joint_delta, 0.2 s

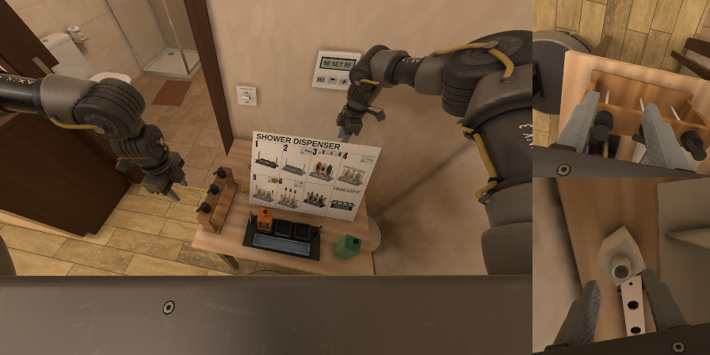R joints 98 20 -126 59 -64 24 -134, 654 -303 974, -1 0 -100, -100 8 1, 42. L joints 107 41 -116 133 -71 -1 -102, 401 265 1011, 1 -1 -100, 98 -20 1, 43. Torso joints 815. Base. Head 0 56. Camera 122 0 1498, 56 0 -83, 0 -100 0

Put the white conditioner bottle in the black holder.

R489499501500510489505500 B500500500
